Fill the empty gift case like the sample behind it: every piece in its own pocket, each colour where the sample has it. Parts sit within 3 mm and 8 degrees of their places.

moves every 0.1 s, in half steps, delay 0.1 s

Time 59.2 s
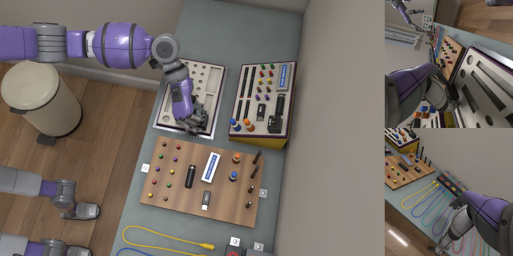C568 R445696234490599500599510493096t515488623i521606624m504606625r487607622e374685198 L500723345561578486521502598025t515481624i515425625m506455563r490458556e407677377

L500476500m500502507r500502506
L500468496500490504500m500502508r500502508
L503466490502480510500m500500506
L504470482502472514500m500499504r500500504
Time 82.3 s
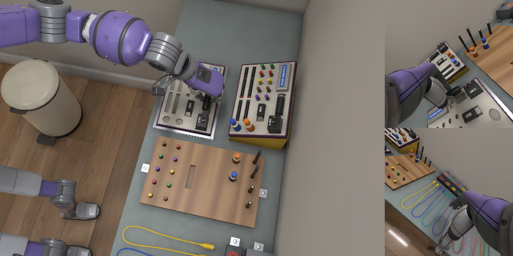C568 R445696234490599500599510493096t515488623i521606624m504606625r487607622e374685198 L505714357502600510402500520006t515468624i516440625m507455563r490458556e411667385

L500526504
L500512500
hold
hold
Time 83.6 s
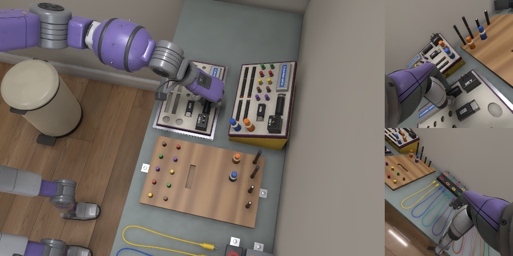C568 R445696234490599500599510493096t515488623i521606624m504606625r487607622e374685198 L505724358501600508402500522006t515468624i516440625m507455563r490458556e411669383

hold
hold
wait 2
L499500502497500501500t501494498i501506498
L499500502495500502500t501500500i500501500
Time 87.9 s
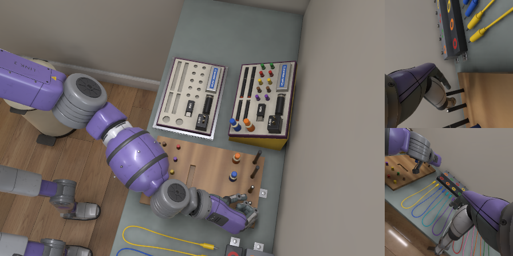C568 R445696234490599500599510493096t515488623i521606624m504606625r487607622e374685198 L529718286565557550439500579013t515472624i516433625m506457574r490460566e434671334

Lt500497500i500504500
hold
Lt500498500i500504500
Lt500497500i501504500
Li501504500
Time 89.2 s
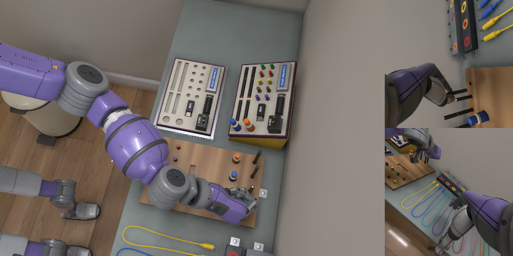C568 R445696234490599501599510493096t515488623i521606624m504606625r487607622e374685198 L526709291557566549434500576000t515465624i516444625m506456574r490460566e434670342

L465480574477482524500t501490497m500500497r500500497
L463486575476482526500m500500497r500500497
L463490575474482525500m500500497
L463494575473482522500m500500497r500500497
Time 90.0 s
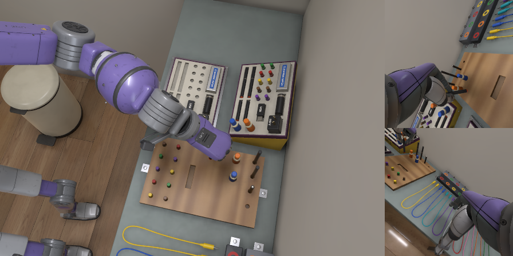C568 R445696234490599501599510493096t515488623i521606624m504606625r487607622e374685198 L509704321521593529418500557000t515463624i517444625m506456567r490459558e425669370

L464504576471482519500e456484565
L464508578471482519500
L462512577470482516500m500499498r500499499
L462514577470484516500
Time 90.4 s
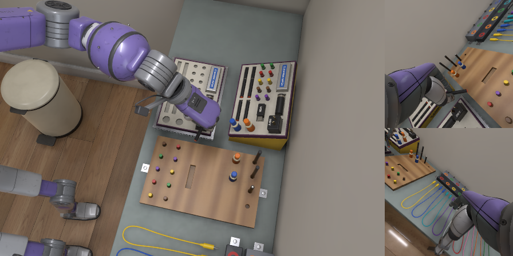C568 R445696234490599501599510493096t515488623i521606624m504606625r487607622e374685198 L500705335506599510411500546000t515463624i517444625m506456564r490458557e415666383

L462516577471484514500
L463520575469482514500
L462526573469482514500
L464532572468482511500
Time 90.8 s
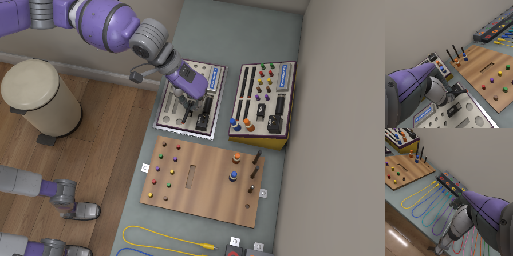C568 R445696234490599501599510493096t515488623i521606624m504606625r487607622e374685198 L492708350496599488406500535000t515463624i517444625m506455563r490457556e403662394

L467540566469484509500
L474548552474486507500
L484548532481490506500
L491538513489494504500
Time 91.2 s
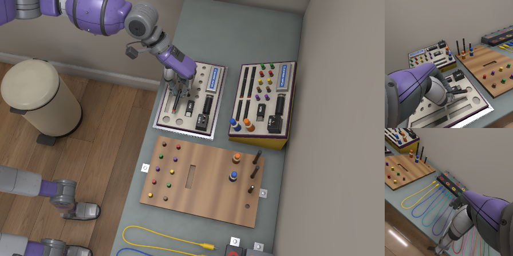C568 R445696234490599501599510493096t515488623i521606624m504606625r487607622e374685198 L485716363492594467403500524000t515463624i517444625m506455563r490457556e393661399

L498524504
L500512500
hold
Lt502490497
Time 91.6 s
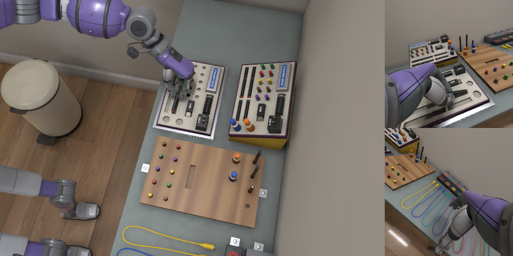C568 R445696234490599500599510493096t515488623i521606624m504606625r487607622e374685198 L484721364492592462402500521000t515463624i517444625m506455563r490457556e393663397

hold
hold
L496498498506488496500
L495498497511478492500
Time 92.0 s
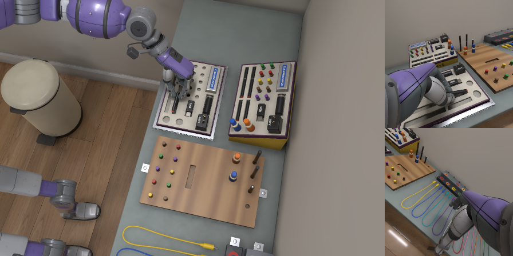C568 R445696234490599500599510493096t515488623i521606624m504606625r487607622e374685198 L484722364492592462402500521000t515463624i517444625m506455563r490457556e393663397

L495506497508484493500
L498516499504494497500
L500516496
L499506493
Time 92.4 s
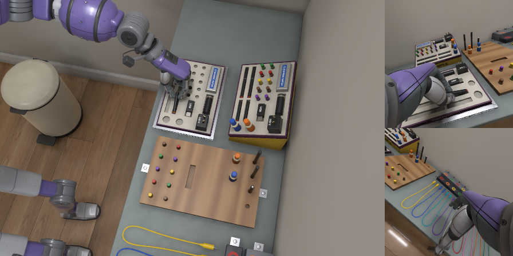C568 R444696234490599500599510493096t515488623i521606624m504606625r487607622e374685198 L483722364499594467401503512000t515463624i517444625m506455563r490457556e389663398

hold
hold
hold
hold
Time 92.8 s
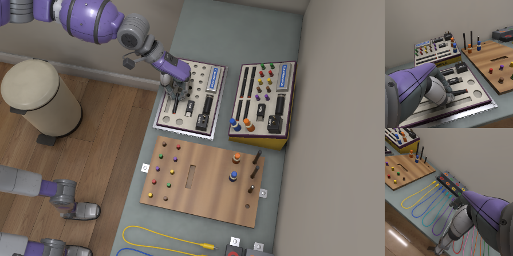C568 R445696234490599500599510493096t515488623i521606624m504606625r487607622e374685198 L483724364499594467401503511000t515463624i517444625m506455563r490457556e389663398

hold
L499502493
L497500492
L497500492
Lt504491497
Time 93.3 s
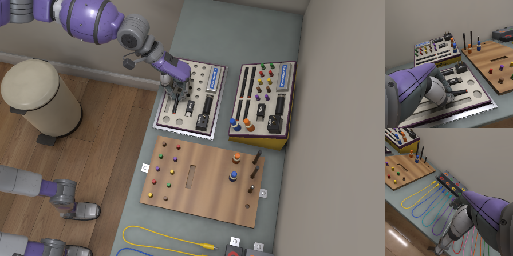C568 R445696234490599500599510493096t515488623i521606624m504606625r487607622e374685198 L483723363499594467401503511000t514463624i516444625m506455563r490457556e389663398

hold
hold
L498504495496500500500t502495499i500505499
L498504495495500502500t499500500i500501500
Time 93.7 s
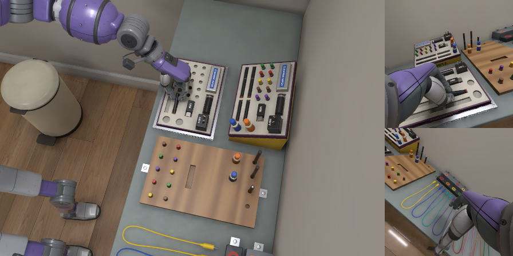C568 R445696234490599500599510493096t515488623i521606624m504606625r487607622e374685198 L483723363499594467401503511000t514463624i516444625m506455563r490457556e389663398

Lt500501500i500499500
Lt500502500i500499499
Lt501502500i500498500
L500498500t501503500i500497500
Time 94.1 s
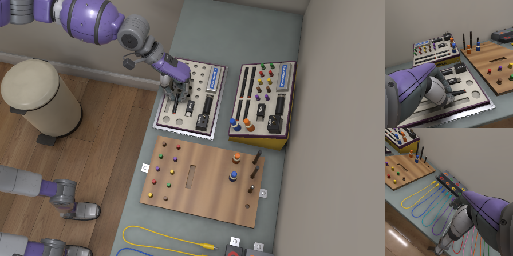C568 R445696234490599500599510493096t515488623i521606624m504606625r487607622e374685198 L483724362498594465401502511001t514465624i516442625m506455563r490457556e389664398

L500488500t501504500i500496500
L501474498505500498500m500501503r500501503
L504456491513506497500t500503500i499497500m500501504r500501505
L511444483520512496500m500501508r500501505
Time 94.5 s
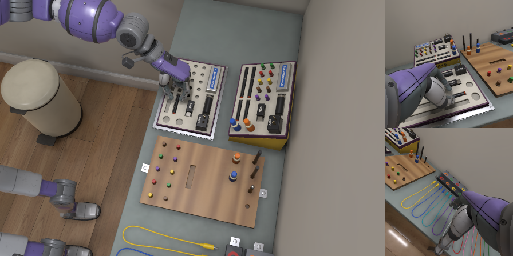C568 R445696234490599500599510493096t515488623i521606624m504606625r487607622e374685198 L483722362499594466401503511006t515468624i516439625m506455563r490458556e389663399

L521442466526516497500r500501506
L530446452531518495500m500500504r500501505
L537452443532520494500m500500502r500501504
L540460437531520491500m500500502
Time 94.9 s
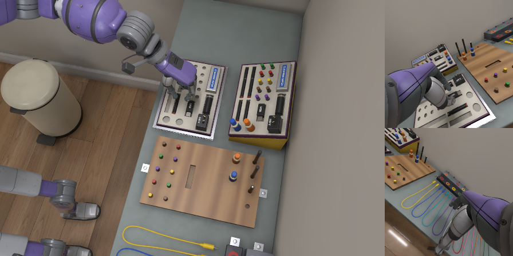C568 R445696234490599500599510493096t515488623i521606624m504606625r487607622e374685198 L488709356499599486403502523008t515470624i515437625m506456570r490459564e395660399

L542470434531520491500m500500502r500500501
L543476432530520488500m500500502
L543482432530520488500m500500502
L544484430529520487500
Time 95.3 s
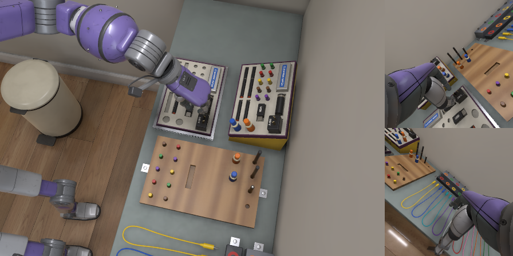C568 R445696234490599500599510493096t515488623i521606624m504606625r487607622e374685198 L497703343505600508407502537008t515470624i515437625m507457573r490460566e408664390

L544488428529520486500
L543492432529518486500
L541496431529520483500
L542500429529520483500
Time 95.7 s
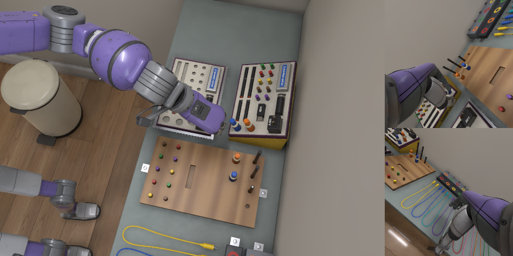C568 R445696234490599500599510493096t515488623i521606624m504606625r487607622e374685198 L507701330516595527413501550008t515470624i515437625m507457574r490460566e420666378

L542504429527520482500
L543506432525520481500
L543510432526520479500
L542514434524520478500
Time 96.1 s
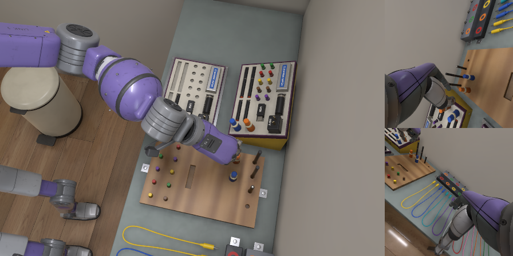C568 R445696234490599500599510493096t515488623i521606624m504606625r487607622e374685198 L516701316533585541421500562008t515470624i515437625m507457574r490460566e429667366

L541520431525520477500
L541524435523520476500
L537534438523520476500
L534542445520520477500
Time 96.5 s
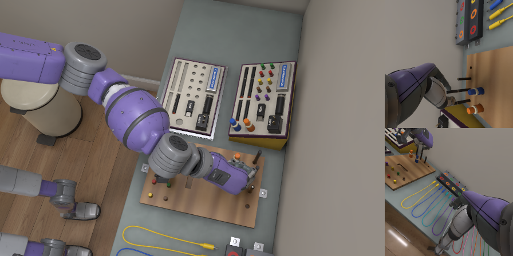C568 R445696234490599500599510493096t515488623i521606624m504606625r487607622e374685198 L526705303551570549431500572008t515470624i515437625m507457574r490460566e433668353

L525552459517516479500
L514552476510512485500
L505546489
L501536498
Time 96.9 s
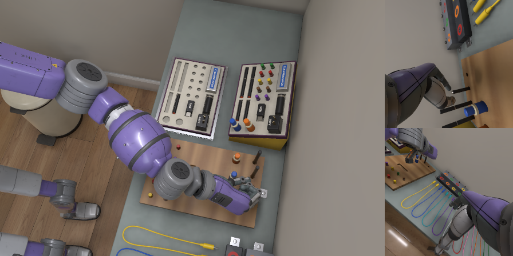C568 R445696234490599500599510493096t515488623i521606624m504606625r487607622e374685198 L531713296564558551438500578008t515470624i515437625m507457574r490460566e434671343

L500520500500500500500e500500496
L499508502
hold
hold
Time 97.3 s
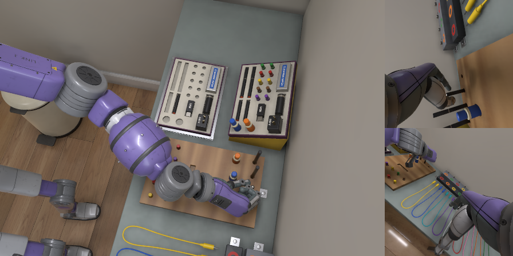C568 R445696234490599500599510493096t515488623i521606624m504606625r487607622e374685198 L531717295565557550439500579008t515470624i515437625m507457574r490460566e433671341

hold
L500502500t500499501i500503500
L502504501500502500500t500497501i500505500
L502504501t500496500
Lt501495500i501505500
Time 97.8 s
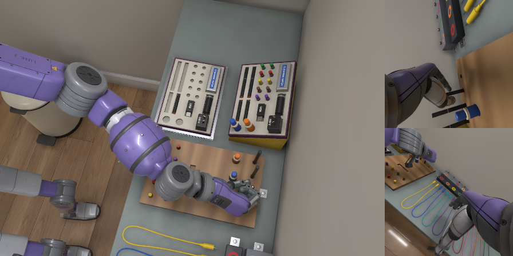C568 R445696234490599500599510493096t515488623i521606624m504606625r487607622e374685198 L531718296565557550439500579005t515468625i515440626m507457574r490460566e433671341

Lt501495500i501505500
Lt500496500i500505500
Lt500499500i500502500
L500498500t501495498i501505498
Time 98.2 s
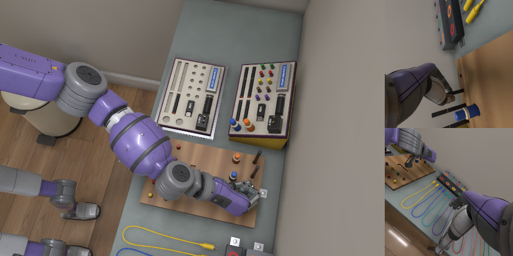C568 R445696234490599500599510493096t515488623i521606624m504606625r487607622e374685198 L531718296565557550439500580000t515465625i516443626m507457574r490460566e433671341

L500486500t501491496i502509496m500500497r500500497
L499470502499498502500t501488496i502511496
L495448511494494508500m500500497r500500497
L488436521488490516500m500500497r500500497
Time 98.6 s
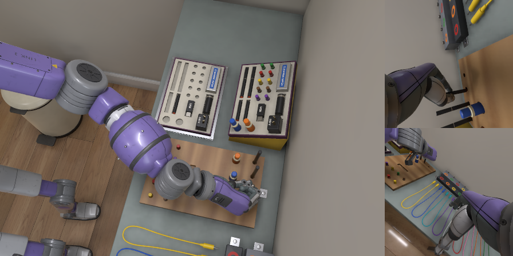C568 R445696234490599500599510493096t515488623i521606624m504606625r487607622e374685198 L531714296564558550439500579000t515463624i516444625m507457571r490460563e434671342

L476432539482486522500i502511496m500500497
L464440556479482525500m500500497r500500497
L455452569476480526500
L450466574473480527500m500500497r500499497e483488574
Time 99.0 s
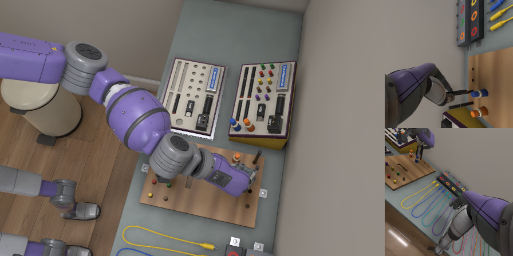C568 R445696234490599501599510493096t515488623i521606624m504606625r487607622e374685198 L524702305549573547431500572000t515463624i517444626m507456568r490459560e434667353

L448474577473480527500e476488575
L447480579474480525500e470490574
L447488581472480524500t502490497m500500497r500499498
L447494581471480523500
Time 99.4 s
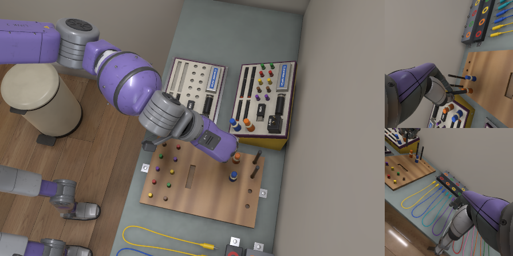C568 R445696234490599501599510493096t515488623i521606624m504606625r487607622e374685198 L514697318532587538423500564000t515463624i517444626m507456566r490459558e429665368

L445498584469478522500
L445502584470478521500m500499499r499499499
L445508584470480521500
L446514582468480520500
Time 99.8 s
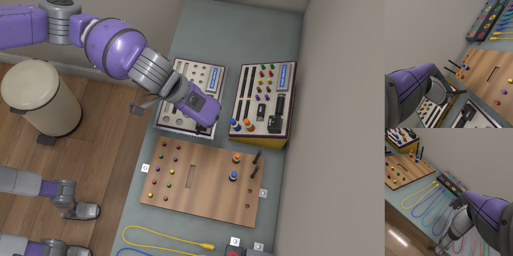C568 R445696234490599501599510493096t515488623i521606624m504606625r487607622e374685198 L501697335512597519414501550000t515463624i517444626m507456563r490457556e419664382

L447520581467482517500
L448524582468480515500
L450532578468480515500
L449542575466480514500
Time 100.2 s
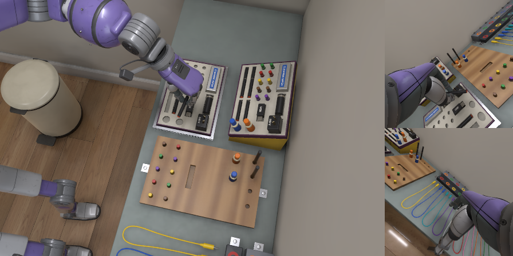C568 R445696234490599501599510493096t515488623i521606624m504606625r487607622e374685198 L489701351499600497407501538000t515463624i517444626m507455563r489457555e404659396

L455554569467482513500
L461564561468482511500
L472566542473484509500
L483564525479488505500
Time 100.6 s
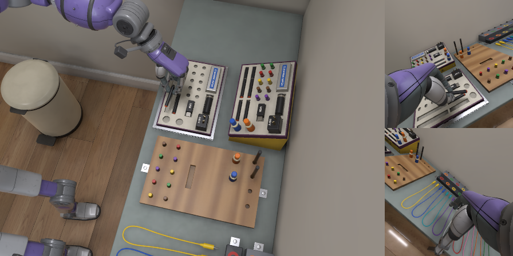C568 R445696234490599501599510493096t515488623i521606624m504606625r487607622e374685198 L480713363493596473403500525000t515463624i517444626m507455563r489457555e390655403

L493546510489494504500
L498528504
L501510498
hold
